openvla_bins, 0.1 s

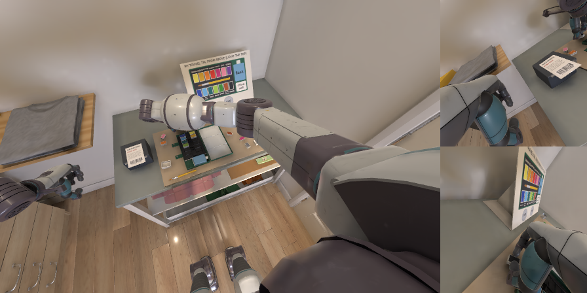R -225 -107 919, 2 55 84, 75 -56 35, 4, tips 24 40 133, 27 73 136, 9 54 88. L -557 158 641, 0 56 83, 38 77 -52, 17, tips 24 -32 133, 26 -84 135, 8 -54 93. Camera 733, 0 -55 -83

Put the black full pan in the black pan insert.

132 133 116 126 117 114 0 128 129 128 128 127 128 128 128 127 128 128 128 128 128 128 37 128 128 128 128 128 128 128 128 128
